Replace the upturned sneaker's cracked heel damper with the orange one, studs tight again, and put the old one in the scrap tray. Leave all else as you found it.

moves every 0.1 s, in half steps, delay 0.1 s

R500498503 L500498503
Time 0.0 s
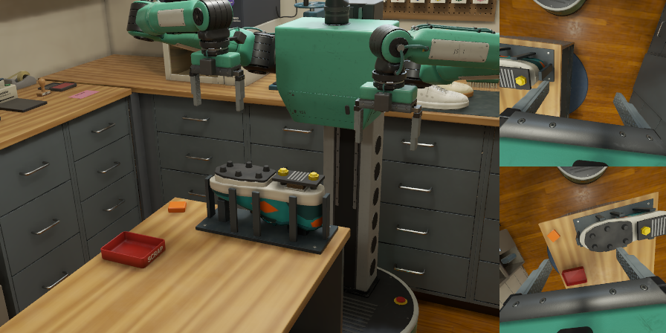C521 R475595594499600501587501451110e424551671 L567607550500600501587500451110e656565572

B504498500
B515493500
B528487500
B537484500
B539483500
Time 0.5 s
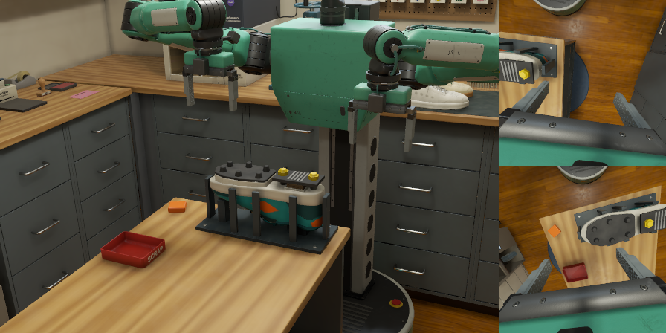C521 R469594589499600500587501451110e419551667 L561607546500600501587501451110e651565568

B534485500
B522490500
hold
R509492511
hold
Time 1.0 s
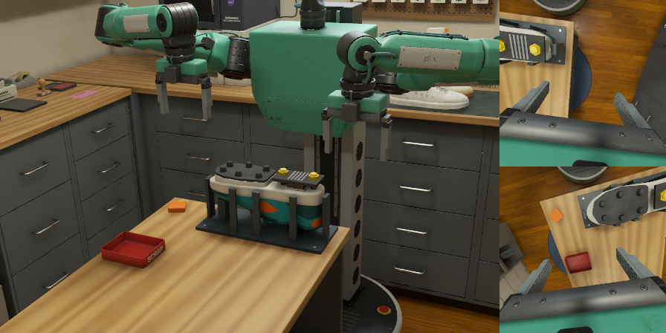C521 R457595581500600501587501451110e407551658 L549607537500600501587500451110e639565559

hold
hold
hold
hold
hold
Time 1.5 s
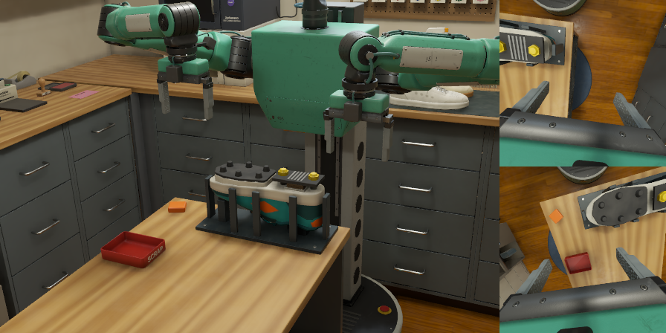C521 R458595581499600501587501451110e407551658 L549607537500600501587500451110e639565559

hold
hold
L496500504500542500460
L493500507497584500460
L488502513497602500460e490506494
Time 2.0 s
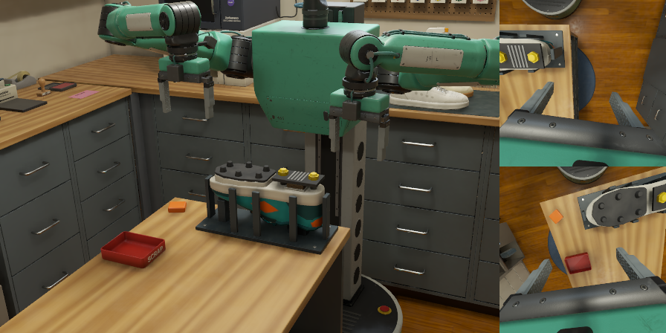C521 R458595581499600501587501451110e407551658 L549607538500600501575501434085e639565559

L484504521499604499460e484504491
L478506528499604499500e480502490
L472508531500604500500
L468510536500604500500
L467510537500604500500
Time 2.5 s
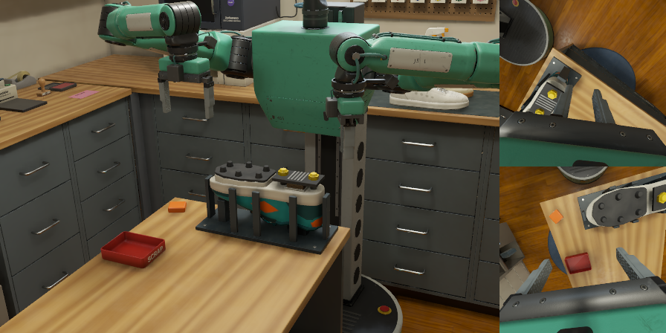C521 R458595581499600501587501451110e407551658 L544609544500600500490500400034e636567557

L466510539499604499500e468506485
L464510538499604499500e465502485
L464510538500602500500e467502486
L467510537500604500500
L471510536499604499500
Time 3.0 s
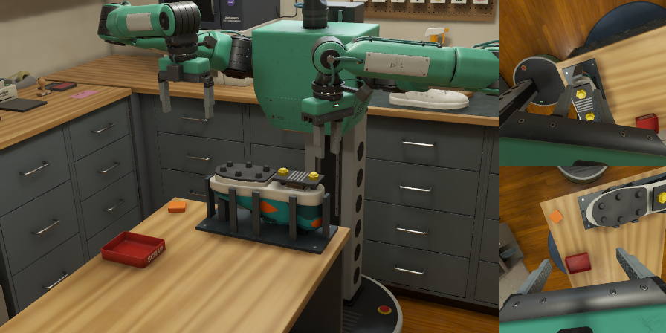C521 R458595581499600501587501451110e407551658 L535613553500600500413500450034e628568554

L472510531499604499500
L477512525501604499500e472514489
L484514518501598499500e480510493
L492516512500564500500
L498514506499528501500
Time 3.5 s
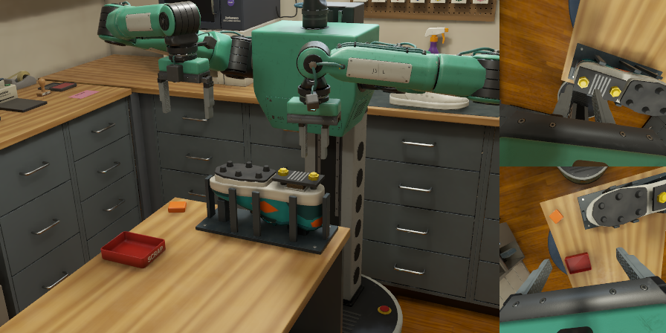C521 R458595581499600501587501451110e407551658 L529616559501600500407500538034e621571551

L500510503
L500506503500502500500
L500502503
hold
hold
hold
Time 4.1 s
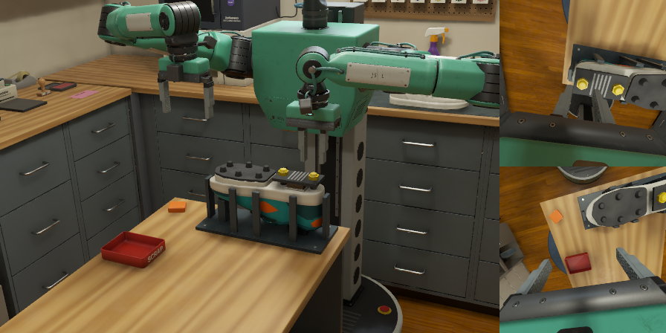C521 R458595581499600501587501451110e407551658 L529619559500600500410500544034e621573551

hold
L502496504
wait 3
L500510503
L500522506500498500500
L500534506
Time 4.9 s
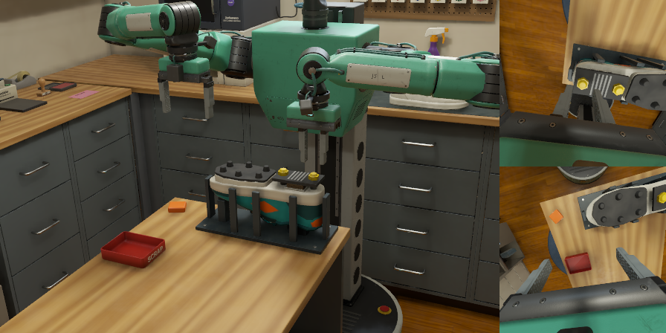C521 R458595581499600501587501451110e407551658 L529620560500600500410500544034e621573551

L500540503
L502534504
L502522504
L500508503
hold
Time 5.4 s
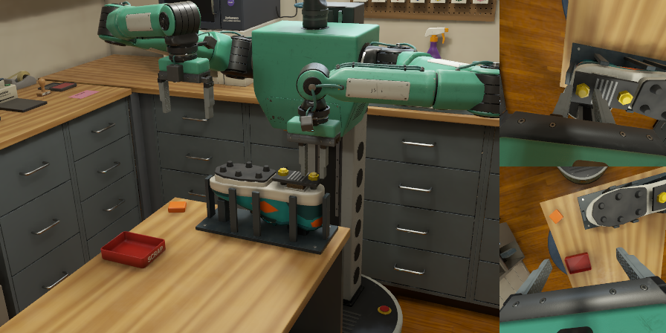C521 R458595581499600501587501451110e407551658 L529628560500600500410500543034e621578550

hold
L500498503500500500466
hold
hold
hold
L500498503500494500500
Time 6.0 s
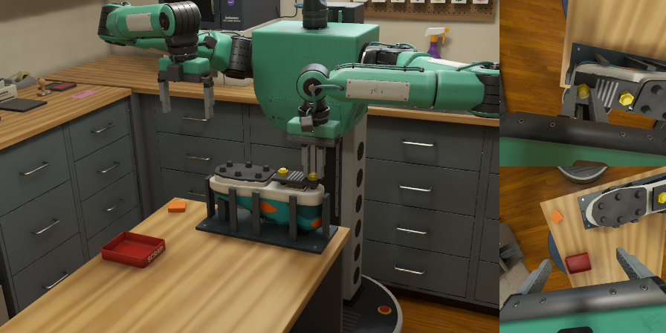C521 R458595581499600501587501451110e407551658 L529628560500600500410500543021e621578550

L500498503500456500500
L500498503500414500500e500490500
L501498501499392501500
L501498501499388501500
L501498501501390501500e500496500
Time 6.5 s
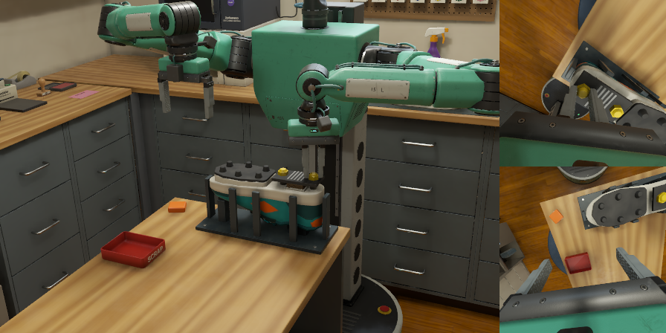C521 R458595581499600501587501451110e407551658 L529628560500600500400500493021e621576550

L501498501501390501500
L501498501499390501500e499488501
L501498501499390501500
L503498503501390501500
L503498503501388501500
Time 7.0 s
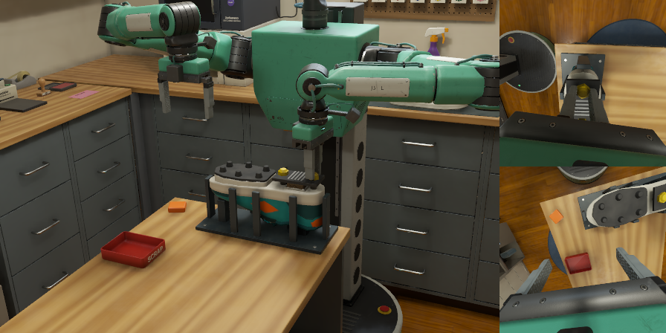C521 R458595581499600501587501451110e407551658 L529628560500600500453500412021e621574551

L501498501500390500500e497488500
L501498501500388500500
L502498504500390500500
L502498504500390500500e500494500
L500498503500390500500
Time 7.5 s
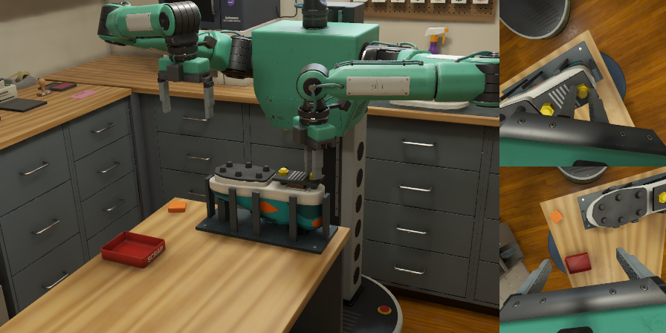C521 R458595581499600501587501451110e407551658 L529628560500600500550500413021e621572551

L500498503500388500500e497490500
L500498503499388501500
L499498504499390501500e499488501
L497498503500390500500
L497498503501388501500
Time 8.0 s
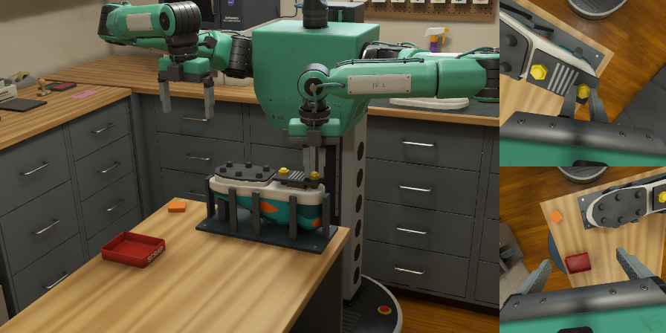C521 R458595581499600501587501451110e407551658 L529628560500600500600500497021e622570552

L497498503499390501500e497492500
L497498503499398501500
L497498503499434501500
hold
L497498503500496500500
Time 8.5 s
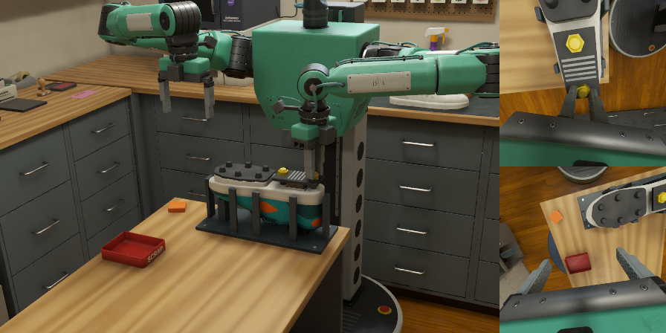C521 R458595581499600501587501451110e407551658 L529628560500600500566500575021e622568552

hold
hold
L500498503500500500500
hold
hold
hold
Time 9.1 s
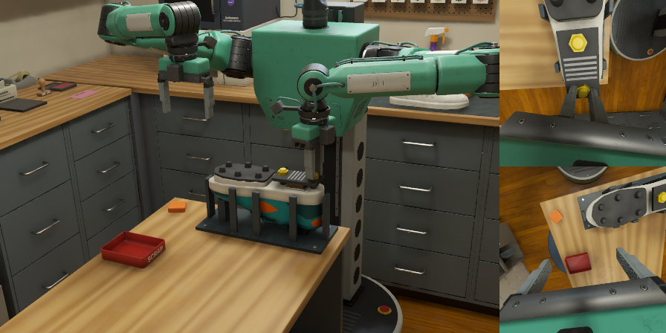C521 R458595581499600501587501451110e407551658 L529628560500600501564499577021e622568552

L500498503500500500511
hold
hold
hold
L499498501500504500500
L499498501499540501500
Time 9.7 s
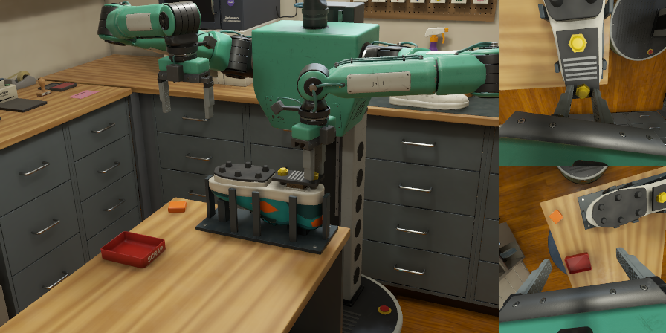C521 R458595581499600501587501451110e407551658 L529628560500600501564499577032e622568552

L500498503497586500500
L501498501499612499500e497510497
L501498501500620500500
L500498503500620500500
L500500503499618499500e497506497
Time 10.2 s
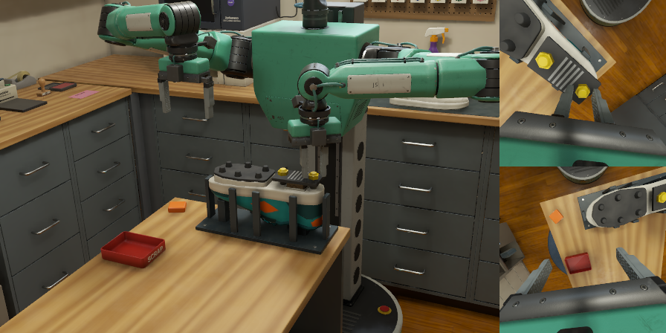C521 R458595581499600501587501451110e407551658 L529628560500600500600500503032e622570552

L500498503499618499500
L500498503499618499500
L500498503500620497500
L499498501500620497500e496510496
L499498501500620500500
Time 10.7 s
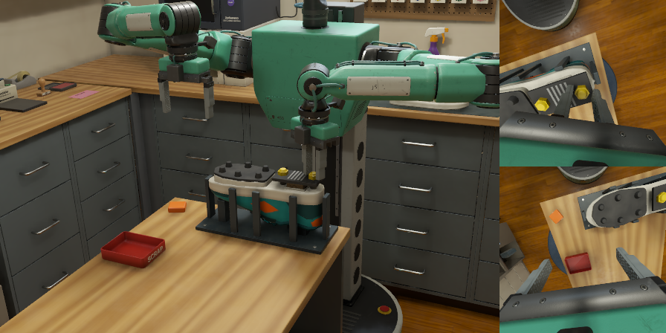C521 R458595581499600501587501451110e407551658 L529628560500600500549500413032e622573551

L500500503500618500500e499506499
L501500501499618499500
L500498503499620499500
L500498503499620499500e499506499
L500498503500620500500
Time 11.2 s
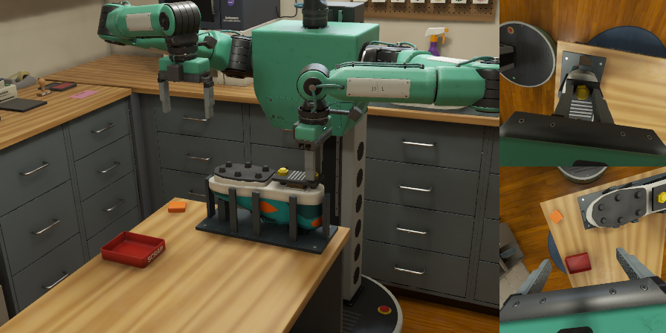C521 R458595581499600501587501451110e407551658 L529628560500600500445500417032e621575551

L500498503500618500500
L500498503499618499500
L500498503499618499500e494506498
L500498503499618499500
L500498503500620500500
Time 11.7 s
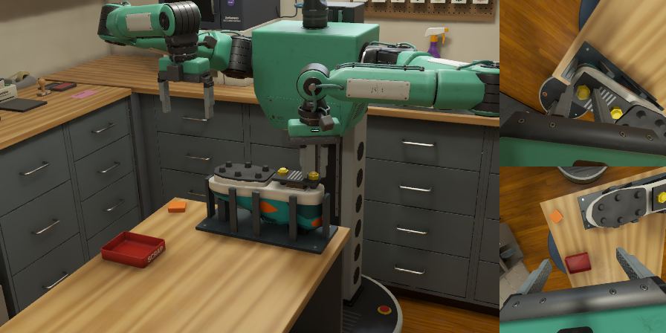C521 R458595581499600501587501451110e407551658 L529628560500600500401500510032e621577550

L500500503500618500500e499510499
L500498500499620499500
L500498500499616499500
L500498503500580500500e497500500
L500498503500532500500
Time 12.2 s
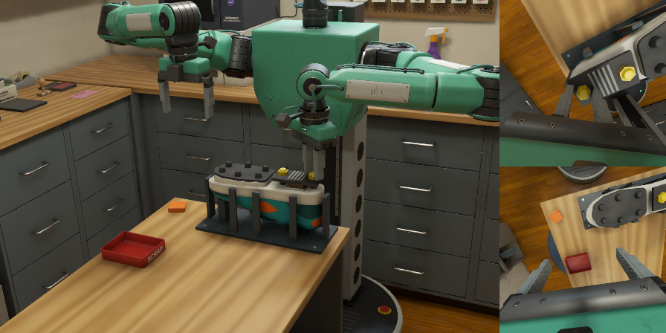C521 R458595581499600501587501451110e407551658 L529628560500600500460500592032e621579550

hold
L500498503500500500500
L500498503500500500468
hold
hold
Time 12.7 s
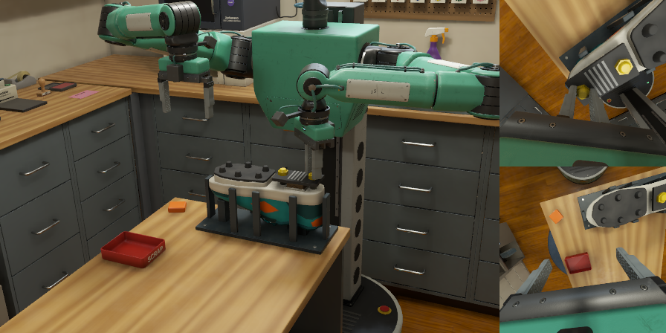C521 R458595581499600501587501451110e407551658 L529628560500600500466500594021e621579550

hold
L500498503500496500500
L500498503500460500500
L500498503500416500500
L500498503500388500500
L500498503501382501500e500494500
